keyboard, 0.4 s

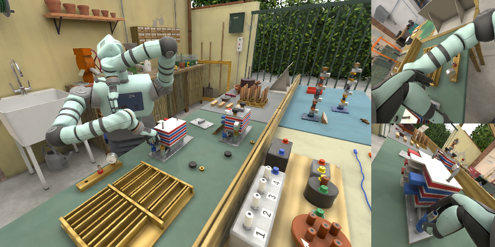R -182 469 743, -2 98 19, 99 -1 17, 15, tips 16 27 104, 21 56 106, 4 53 105. L -345 296 785, -3 99 14, -32 -14 93, 81, tips 13 10 103, 18 -89 104, 3 -90 105. Base. Camera 537, -1 44 90, 100 3 0

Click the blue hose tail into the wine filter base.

R> f5 x15 thumb 0 1 0 middle 0 -1 0
